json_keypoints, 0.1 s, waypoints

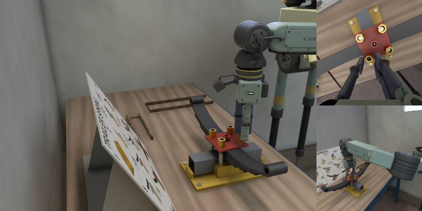R 706 185 138, 1 0 -100, -64 -76 -1, 27. Base. Camera 1268 666 515, -49 -78 -39, -84 54 -3
{"arm": {"points": [704.9, 184.5, 258.1, 721.0, 202.8, 138.3, 691.0, 167.1, 137.9]}, "base": [0.0, 0.0, 0.000]}

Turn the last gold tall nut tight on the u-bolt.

{"arm": {"points": [704.7, 182.4, 257.7, 710.8, 205.3, 137.8, 700.6, 159.8, 137.6]}, "base": [0.0, -0.1, 0.000]}
